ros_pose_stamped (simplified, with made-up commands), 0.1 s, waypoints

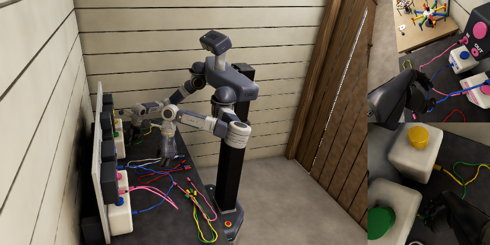R 561 -78 66, 35 54 -77, -9 -80 -60, 7, tips 12 35 124, 24 56 126, 5 57 125, -10 42 56, -22 42 51. L 443 363 257, 29 -36 -89, 12 -90 41, 24, tips 15 -27 124, 24 -66 125, 6 -66 125, -10 -40 66, -21 -39 59. Base. Camera 583 1299 1014, -23 -83 -51, -97 25 2
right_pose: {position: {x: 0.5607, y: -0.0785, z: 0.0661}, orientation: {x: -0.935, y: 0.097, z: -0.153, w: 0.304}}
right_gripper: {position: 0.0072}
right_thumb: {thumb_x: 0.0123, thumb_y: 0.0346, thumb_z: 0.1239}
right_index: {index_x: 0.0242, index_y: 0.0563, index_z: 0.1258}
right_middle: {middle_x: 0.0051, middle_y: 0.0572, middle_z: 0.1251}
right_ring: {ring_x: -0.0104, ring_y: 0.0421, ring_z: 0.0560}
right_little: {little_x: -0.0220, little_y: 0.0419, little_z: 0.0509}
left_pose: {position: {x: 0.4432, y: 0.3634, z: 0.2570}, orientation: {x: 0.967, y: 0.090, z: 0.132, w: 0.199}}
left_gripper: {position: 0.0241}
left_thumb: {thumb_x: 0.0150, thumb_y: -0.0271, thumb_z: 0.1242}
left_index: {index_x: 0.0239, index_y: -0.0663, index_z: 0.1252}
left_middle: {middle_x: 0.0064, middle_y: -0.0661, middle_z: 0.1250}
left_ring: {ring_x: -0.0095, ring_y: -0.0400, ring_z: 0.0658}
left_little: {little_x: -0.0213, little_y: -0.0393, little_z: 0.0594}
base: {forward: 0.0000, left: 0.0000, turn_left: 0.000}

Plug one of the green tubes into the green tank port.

right_pose: {position: {x: 0.5645, y: -0.0778, z: 0.0673}, orientation: {x: -0.934, y: 0.096, z: -0.156, w: 0.306}}
right_gripper: {position: 0.0000}
right_thumb: {thumb_x: 0.0171, thumb_y: 0.0579, thumb_z: 0.1155}
right_index: {index_x: 0.0213, index_y: 0.0433, index_z: 0.1210}
right_middle: {middle_x: 0.0051, middle_y: 0.0463, middle_z: 0.1203}
right_ring: {ring_x: -0.0106, ring_y: 0.0423, ring_z: 0.0559}
right_little: {little_x: -0.0208, little_y: 0.0401, little_z: 0.0523}
left_pose: {position: {x: 0.4437, y: 0.3636, z: 0.2566}, orientation: {x: 0.968, y: 0.091, z: 0.125, w: 0.199}}
left_gripper: {position: 0.0234}
left_thumb: {thumb_x: 0.0152, thumb_y: -0.0287, thumb_z: 0.1242}
left_index: {index_x: 0.0238, index_y: -0.0647, index_z: 0.1253}
left_middle: {middle_x: 0.0064, middle_y: -0.0658, middle_z: 0.1249}
left_ring: {ring_x: -0.0096, ring_y: -0.0399, ring_z: 0.0658}
left_little: {little_x: -0.0206, little_y: -0.0395, little_z: 0.0578}
base: {forward: -0.0005, left: 0.0000, turn_left: 0.000}
